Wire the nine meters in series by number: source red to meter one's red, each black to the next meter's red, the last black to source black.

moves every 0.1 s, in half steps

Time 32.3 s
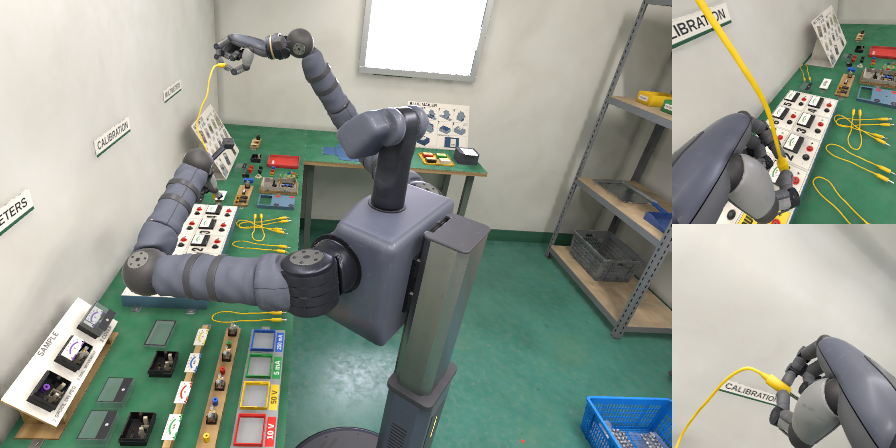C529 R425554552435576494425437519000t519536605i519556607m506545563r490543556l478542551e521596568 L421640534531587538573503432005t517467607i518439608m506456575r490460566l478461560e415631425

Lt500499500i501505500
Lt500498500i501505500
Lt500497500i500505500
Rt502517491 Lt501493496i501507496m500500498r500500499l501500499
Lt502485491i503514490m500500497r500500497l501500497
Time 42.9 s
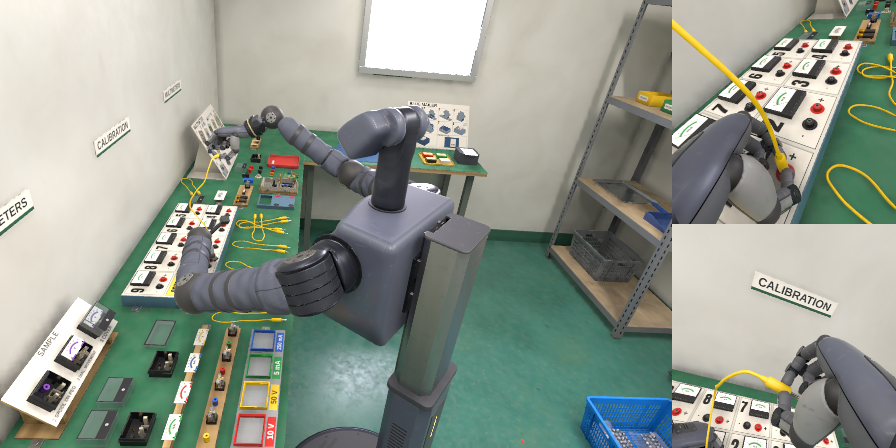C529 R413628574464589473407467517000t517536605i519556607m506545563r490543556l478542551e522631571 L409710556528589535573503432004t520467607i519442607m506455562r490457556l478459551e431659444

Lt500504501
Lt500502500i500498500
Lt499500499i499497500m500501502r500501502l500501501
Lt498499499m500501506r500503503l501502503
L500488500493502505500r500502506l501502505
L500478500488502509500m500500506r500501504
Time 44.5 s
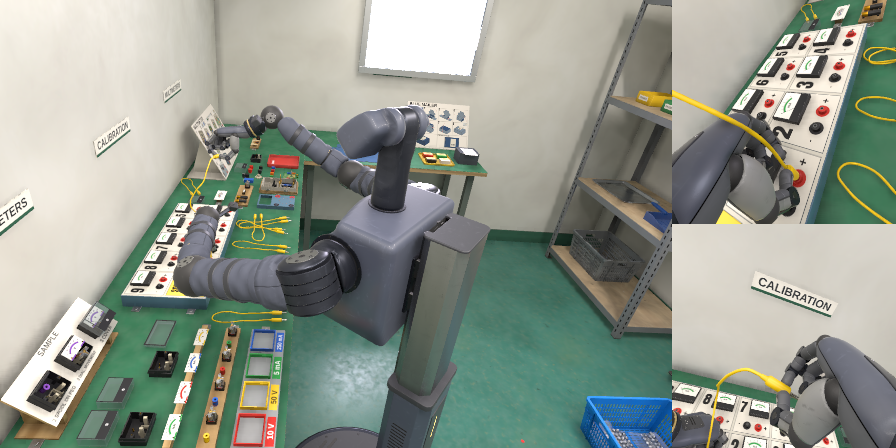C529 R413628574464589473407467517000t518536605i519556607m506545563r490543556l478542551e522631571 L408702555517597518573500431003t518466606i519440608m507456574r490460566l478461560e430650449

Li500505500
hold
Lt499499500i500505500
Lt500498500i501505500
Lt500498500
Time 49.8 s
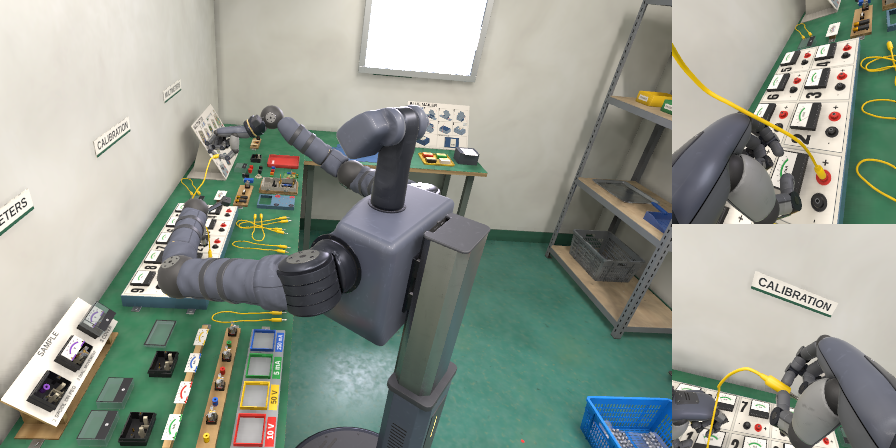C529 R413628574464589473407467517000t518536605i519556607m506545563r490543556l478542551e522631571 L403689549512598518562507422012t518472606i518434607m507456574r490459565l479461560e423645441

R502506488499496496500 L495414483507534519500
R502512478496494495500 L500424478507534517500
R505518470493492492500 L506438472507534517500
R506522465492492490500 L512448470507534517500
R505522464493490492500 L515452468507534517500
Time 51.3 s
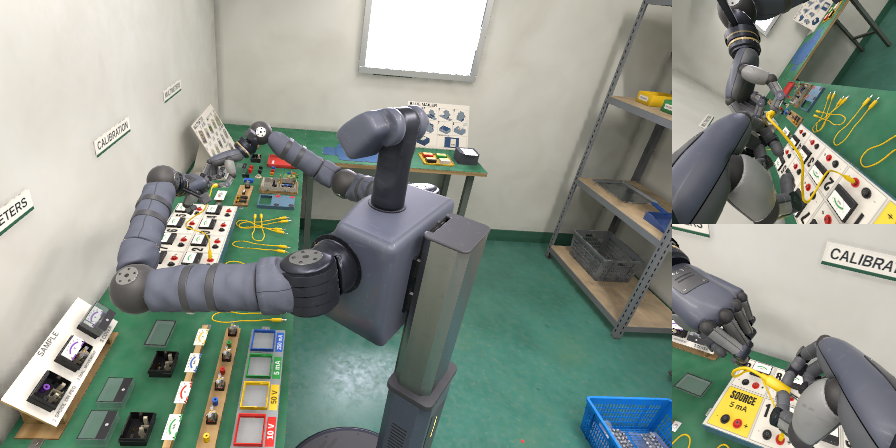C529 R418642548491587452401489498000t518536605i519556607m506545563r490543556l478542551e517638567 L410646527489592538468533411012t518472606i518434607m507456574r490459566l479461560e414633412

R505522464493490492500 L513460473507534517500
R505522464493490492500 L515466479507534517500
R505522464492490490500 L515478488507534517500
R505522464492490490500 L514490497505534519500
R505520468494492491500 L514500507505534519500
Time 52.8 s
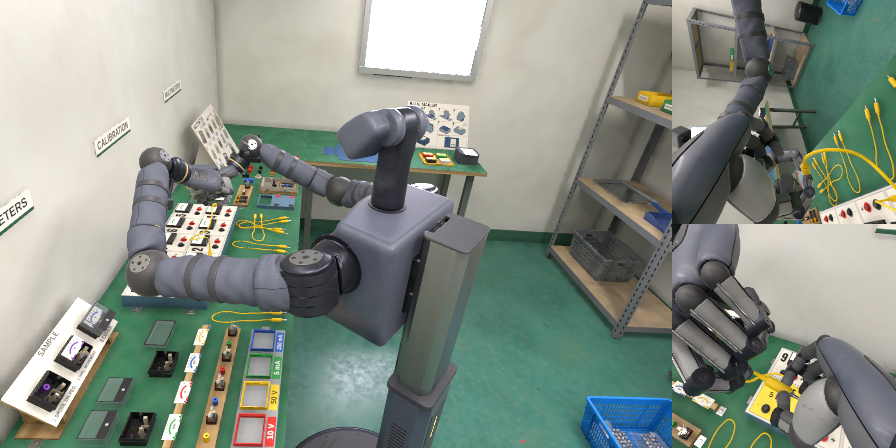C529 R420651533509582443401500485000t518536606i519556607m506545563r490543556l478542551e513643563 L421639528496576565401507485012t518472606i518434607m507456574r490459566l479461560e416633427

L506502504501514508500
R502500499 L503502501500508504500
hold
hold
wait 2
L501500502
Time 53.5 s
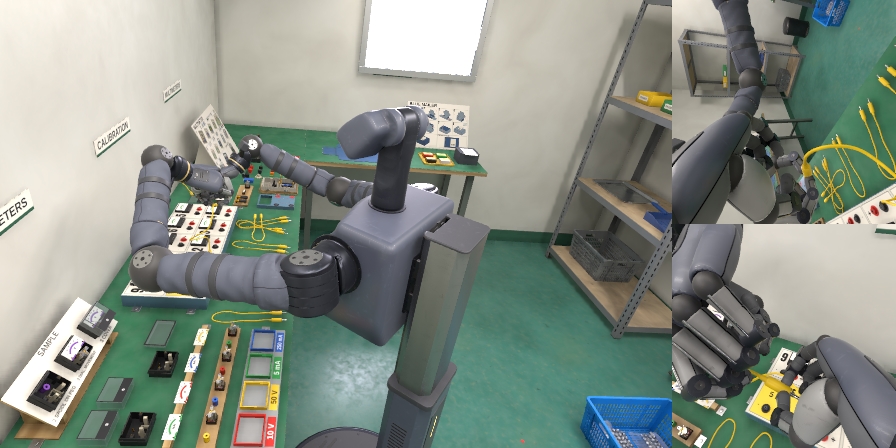C529 R421651533509582443401500485000t518536606i519556607m506545563r490543556l478542551e513643563 L422639529498575566400504493012t518472606i518434607m507456574r490459566l479461560e416633429

L500506504503498501500
L499514509503496501500
L500522515505494502500
L499528520505494502500
L500528515505496502500
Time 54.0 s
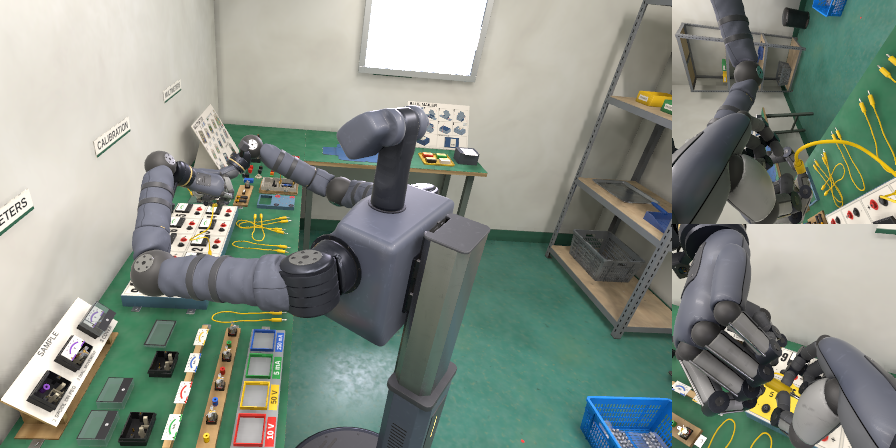C529 R421651533509582443401500485000t518536606i519556607m506545563r490543556l478542551e513643563 L422644532494573568401502489012t518472606i518434607m507456574r490459566l479461560e417636429

L501526508
L500518500501498502500
L499512498
hold
L502502499
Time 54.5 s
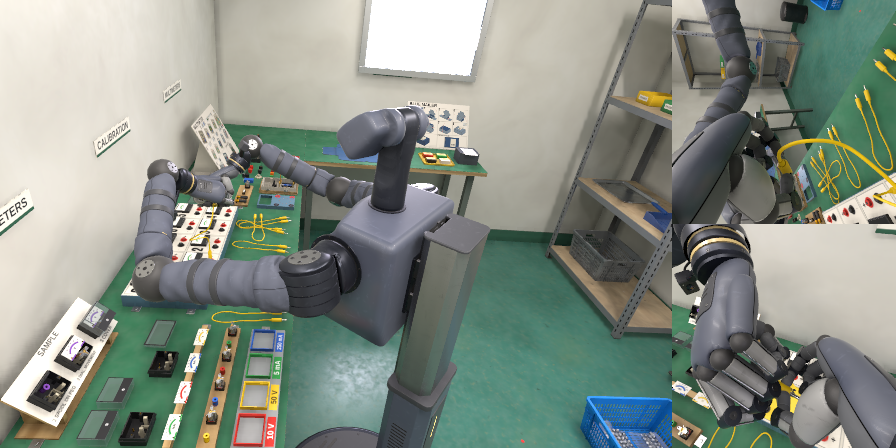C529 R421651533509582443401500485000t517536606i519556607m506545563r490543556l478542551e513643563 L421648533493572569401502488012t518472606i518434607m507456574r490459566l479461560e417638429

hold
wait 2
Lt500496500i500504500
Lt500495500i500505500
hold
Li501505500
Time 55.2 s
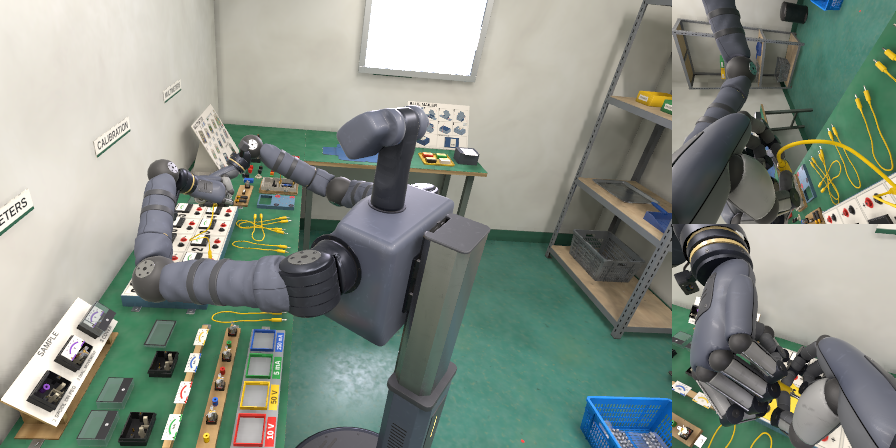C529 R421651533509582443401500485000t517536606i519556607m506545563r490543556l478542551e513643563 L422648533493572569401502488006t518468606i518438608m507456574r490459566l479461560e417638429

Li501505500
Lt500504500i501505500
Lt500504500i500505500
Lt500497499i500503499
Lt501486494i502510493m500500498r500500498l501499498
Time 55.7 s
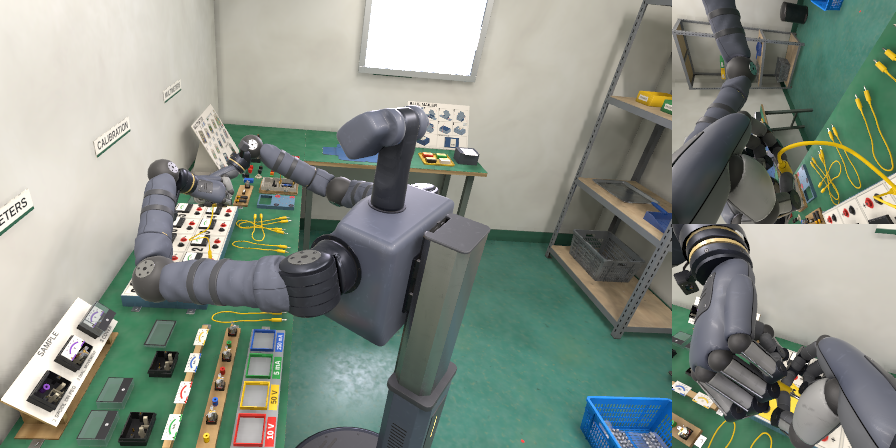C529 R421651533509582443401500485000t517536606i519556607m506545563r490543556l478542551e513643563 L422648533493572569401502488005t517470606i519444608m507456574r490459566l479461560e417638429

Lt503478489i504516488m500500497r500500497l501500497
Lt503479488i505518486m500500497
Lt503478487i505520485m500500497r500500497l501500497
Rt503516493 Lm500500497r500500497
Lm500500497l501500497
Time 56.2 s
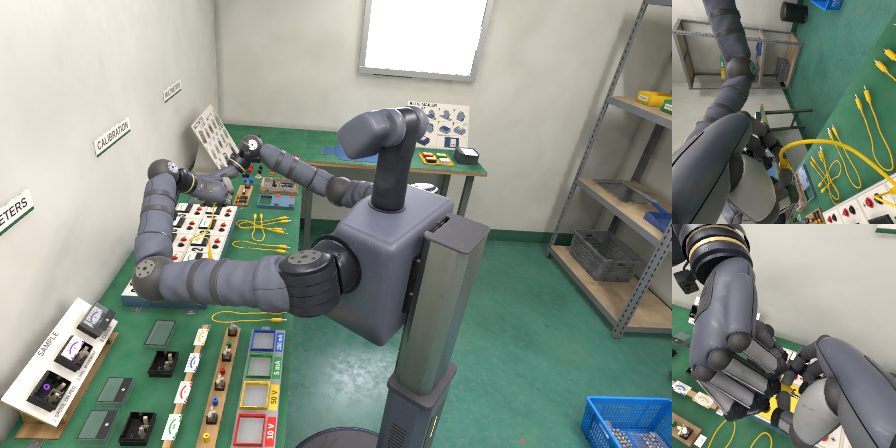C529 R421651533509582443401500485000t517536606i519556607m506545563r490543556l478542551e513643563 L422648533493572569401502488001t518466607i519444608m507456570r491459561l480461556e417638429

Lt503478485m500500497r499500497l500500498
hold
Li505521485m500500497r500499497l500499498
Rt502513494i503484487
Rt501504498i501494496 Lt502479485m500500497r500499498
Rt500499500i500501500 Ll500499499
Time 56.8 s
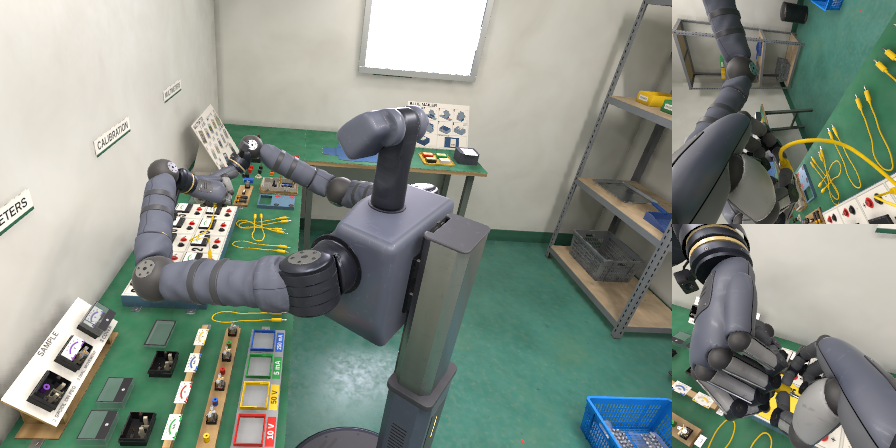C529 R421651533509582443401500485000t518536606i519556607m506545563r490543556l478542551e514643563 L422648533493572569401502488000t518465607i518443608m507456565r490459557l479460552e417638429

Rt500498500i499502500
Rt500497500i499503500 Lt503479486i505521484m500499499r500499499
Rt500496500i499504500
R500500500t500492501i499509500m500499505r500498503l500498503 Lr500499499l500499499
Rt500495500m500500506r500497504l500499504
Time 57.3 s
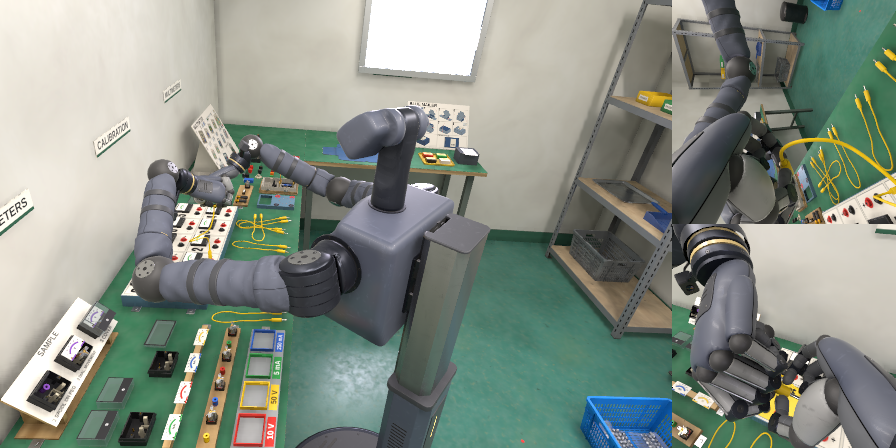C529 R421651533509582443401500485008t517530606i518561607m506545564r490543557l478542551e513643563 L422648533493572569401502488001t517465606i518444609m507455563r490458556l479459551e417638429

Rm500500506r500498506l500499504
Rm500500506
Rm500499505r500500503l501498504
R498496507m500499504r500500502
R498492518r500500502
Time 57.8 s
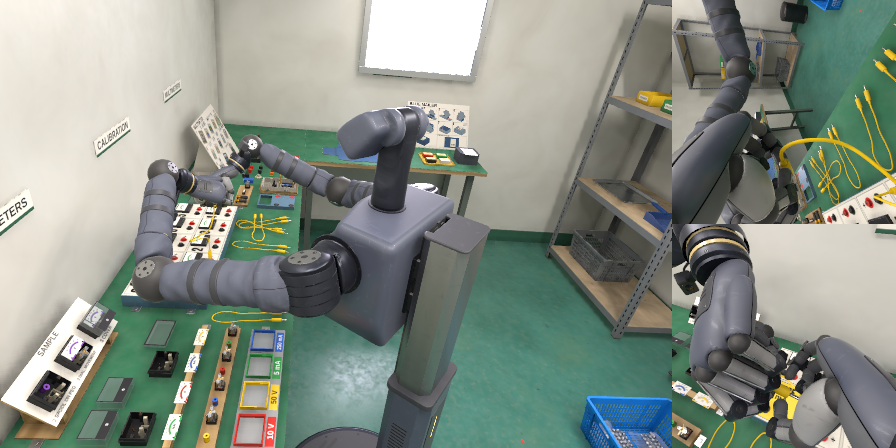C529 R421651533509582443401500485014t517527606i517567607m506544573r490540563l478540557e513642563 L422648533493572569401502488001t517465606i518444609m507455563r490458556l478458551e417638429

R495486536r500500502l500500502
R492484557r500500502 L500500500501498497500
R494486573502500499500 L502502499500494496500
R504490576504502499500r500500501l501500501 L503502497497488493500
R528486560506506500500e527482526 L505504496494480485500e497500482
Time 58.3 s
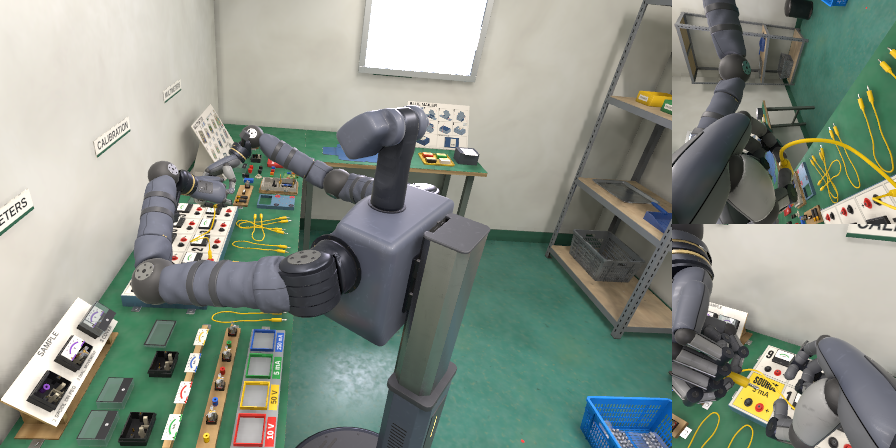C529 R420647549509582444401501486014t517527606i517567607m506544574r490540566l478539559e511636563 L422648533492573568402505483001t517465606i518444609m507455563r490458556l478458551e417639427

R553482541511510500500 L507506495495474481500
R573478527513512499500 L507506497494470479500
R581476515514514499500 L509506496494470479500
R584476512514514499500 L507506495494468479500
R584478510514512499500 L507506495494468479500
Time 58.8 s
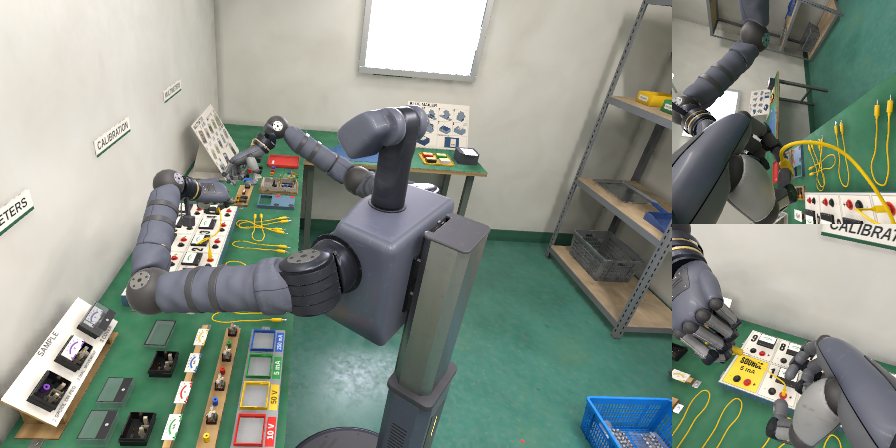C529 R438642557503588453400502498014t517527606i517567607m506544574r490540566l479539560e530637574 L423650532489579561412521457001t517465606i518444609m507455563r490458556l478458551e417641421

R584476510513512499500 L505506496494470479500
R584474510513512499500 L505508496494470479500
R584476512514514499500 L507508495494470479500
R582476513514514499500 L507506497496470478500
R582476511514512499500 L505506496496470478500
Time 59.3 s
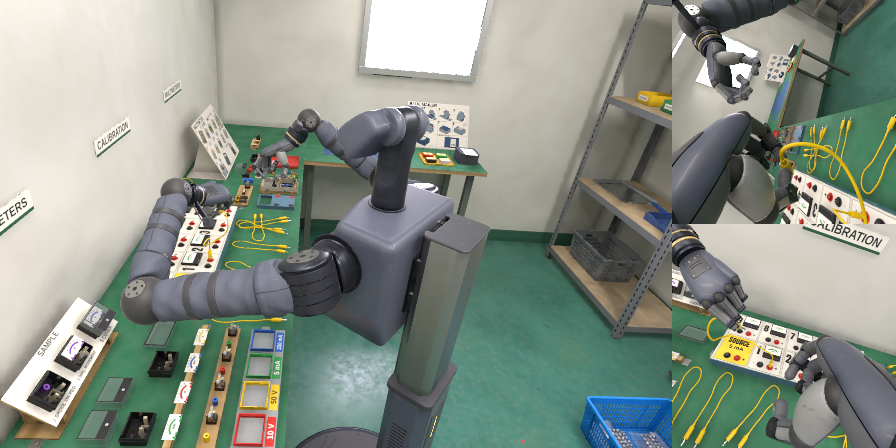C529 R460636560498594465401502511014t517527606i517567607m506544574r490540566l479539560e551635581 L425652530489584553433533434001t517465606i518444609m507455563r490458556l478458551e416642415

R582476511514512499500 L505508496494468479500
R582476511513512499500 L505508496494468479500e496488484
R582478511512512497500 L505504496494470479500
R570480509512512497500 L507506495494470479500
R554484507510508498500 L505506496494470479500
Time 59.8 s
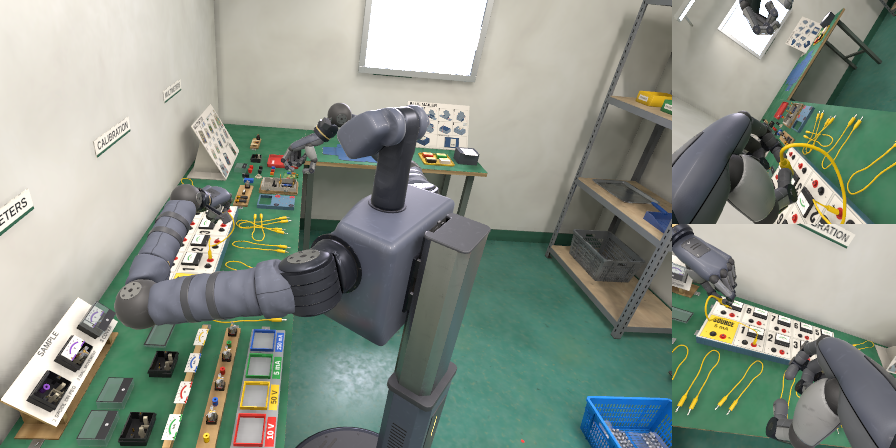C529 R481630564495597477403501522014t517527606i517567607m506544574r490540566l479539560e570630582 L426655529492589546462539416001t517465606i518444609m507455563r490458556l478458551e416641411

R532490505504504499500 L503506497493468477500
R514496503502502499500 L503508497493468477500
L505510496494470479500
R500500500 L505508496494470479500
L505506496493468477500
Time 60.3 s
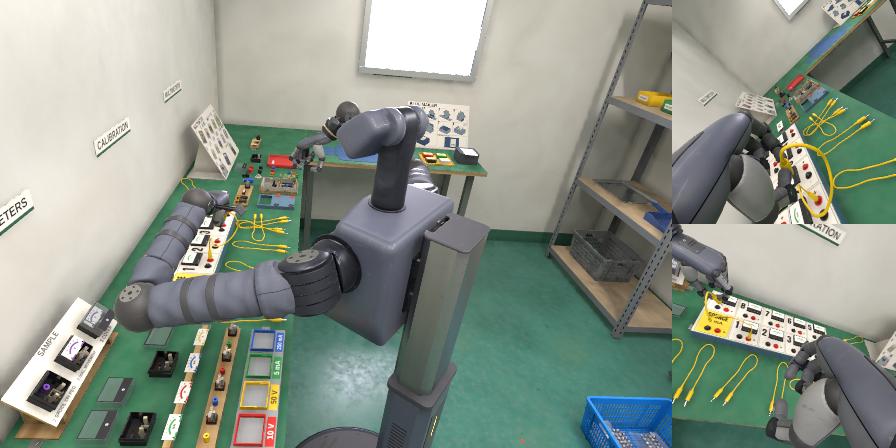C529 R485629565495598480403500525014t517527606i517567607m506544574r490540566l479539560e575629581 L428657528498592539495539408001t517465606i518444609m507455563r490458556l478458551e416642410

L505506496493468477500
L505508496494470479500
L505510496494470479500
L505518496494470479500
L503530497494468479500
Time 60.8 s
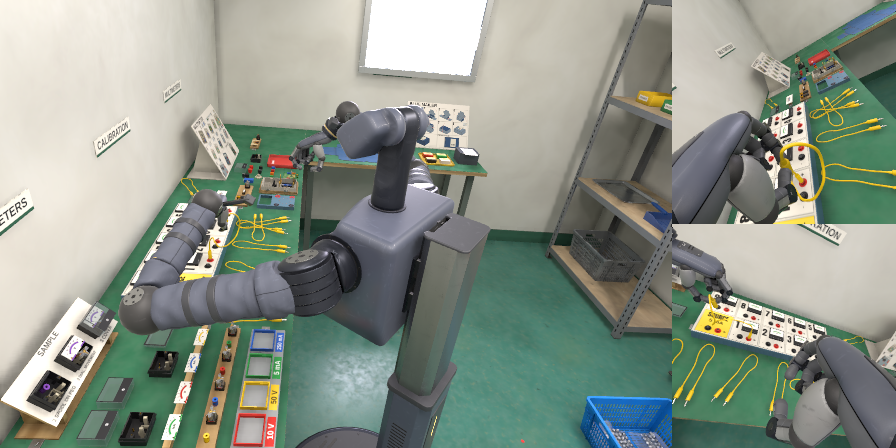C529 R485629564495598480403500525014t517527606i517567607m506544574r490540566l479539560e574629581 L429660527507594534528531409001t517465606i518444609m507455563r490458556l478458551e417645412

L502546499494468479500
L502560499494470479500
L501568497493470477500
L501572497493470477500
L501572497492470480500e517534506
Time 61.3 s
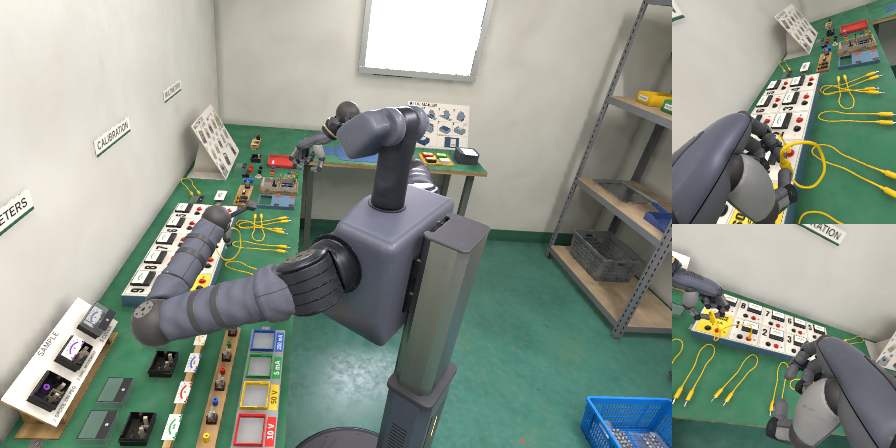C529 R485629564495598480403500524014t517527606i517567607m506544574r490540566l479539560e574629581 L430675526517593532558517420001t517465606i518444609m507455563r490458556l478458551e421655414

L501572497493472481500e517532506
L502568499497478486500e519532503
L500562500496484491500
L500546500498492494500
L502530499
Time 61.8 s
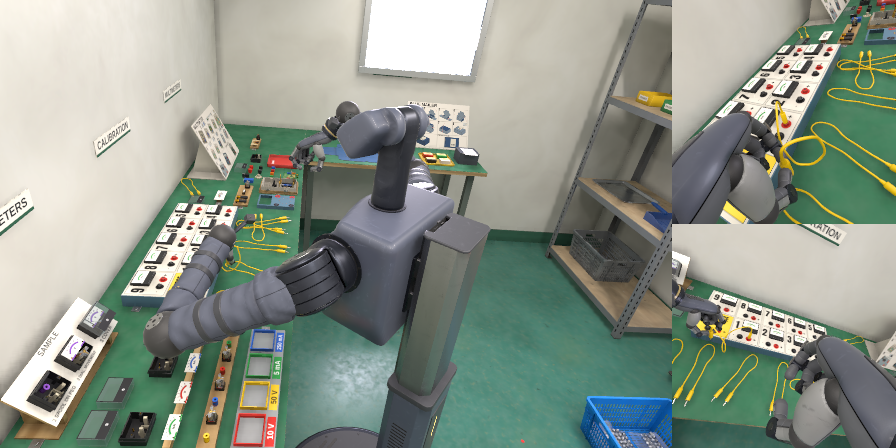C529 R485629564495598480403500524014t517527606i517567607m506544574r490540566l479539560e574629581 L430692526523592531573506431001t517465606i518444609m507455563r490458556l478458551e425663414

L500514500
L500504500
hold
L502500499500498500500
hold
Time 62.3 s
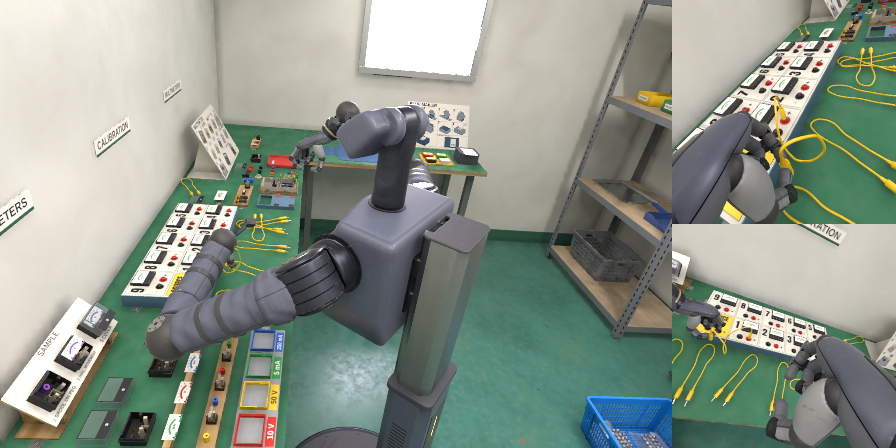C529 R485629564495598480403500524014t517527606i517567607m506544574r490540566l479539560e575629581 L430694526523592532573506432001t517465606i518444609m507455563r490458556l478458551e426664414

L499500498500500500500
hold
hold
L500498500
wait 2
R499500498 L501498502
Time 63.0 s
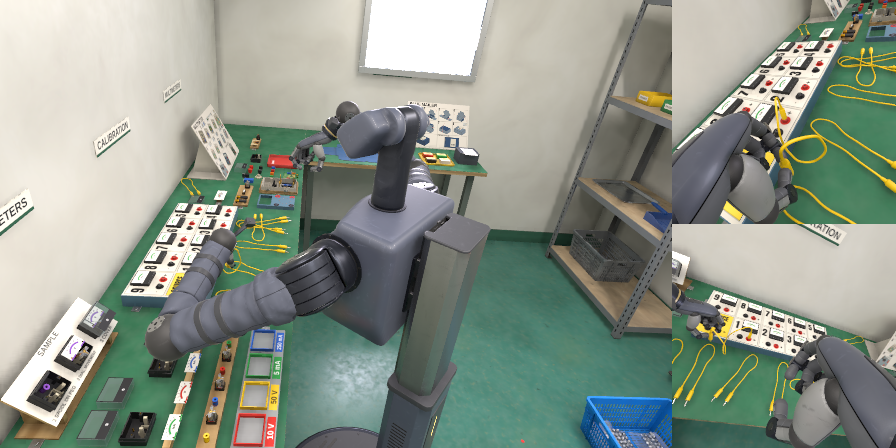C529 R485629564495598480403500525014t517527606i517567607m506544574r490540566l479539560e575629581 L430694526523592532573505432001t517465606i518444609m507455563r490458556l478458551e426664414

hold
Li505521483r499499500
hold
hold
L487500499
L471504497
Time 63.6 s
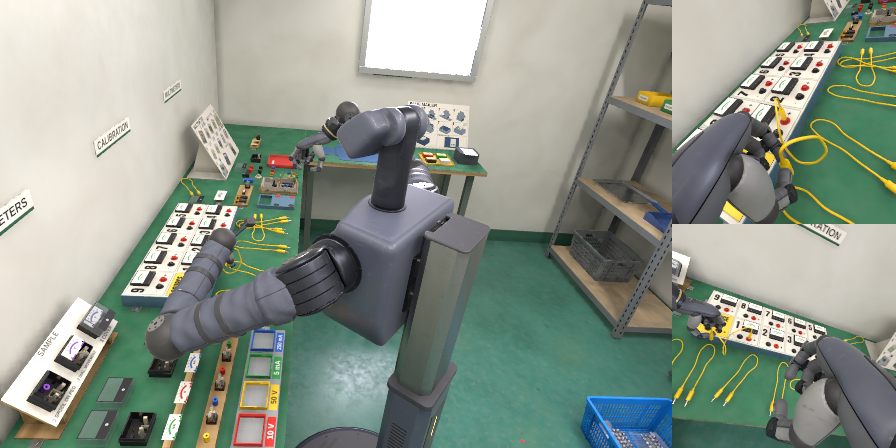C529 R485629564495598480403500524014t517527606i517567607m506544574r490540566l479539560e574629581 L430694526523592532573505432001t517465606i519444609m507455563r490457556l478458551e426664414

L454506497
L441506497499500498500
L435506498
L435508498
L447512497
